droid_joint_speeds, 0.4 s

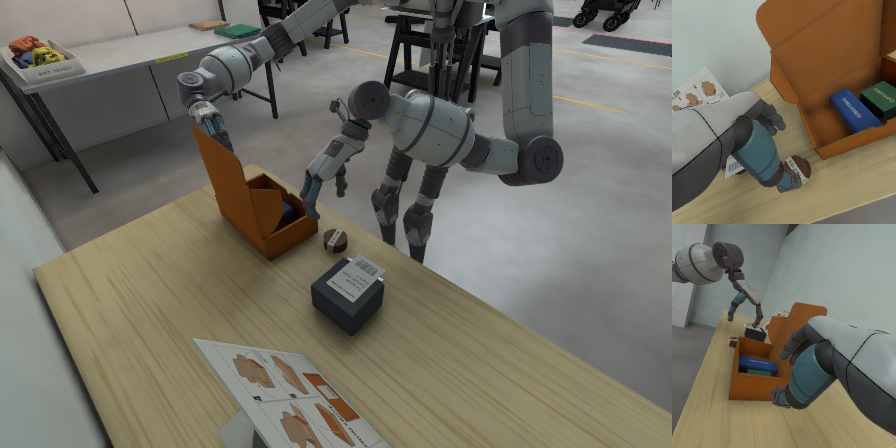R joints 50 48 -47 79 129 -57 -71, 698 -203 151, 1 57 -82, 34 77 54, 56, tips 21 20 153, 30 96 154, 6 97 155. L joints 32 33 -31 119 15 -89 46, 627 175 138, 2 -2 -100, -99 -12 -2, 86, tips 21 -5 154, 30 -111 155, 6 -112 155. Torso joints 553. Base. Camera 1031 682 643, -48 -56 -67, -75 66 -2

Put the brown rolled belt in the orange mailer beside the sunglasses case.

[0.00, 0.00, 0.00, 0.00, 0.00, 0.00, 0.00, 0.52, 0.000, 0.000, 0.000, 0.000, 0.000, 0.000, 0.000, 0.000, 0.000, -0.14, 0.05, 0.05, -0.10, 0.00, 0.22, 0.00, 0.28, 0.000, 0.000, 0.000, 0.000, 0.000, 0.000, 0.000, 0.000, 0.000, 0.000, 0.000, 0.000, 0.000]
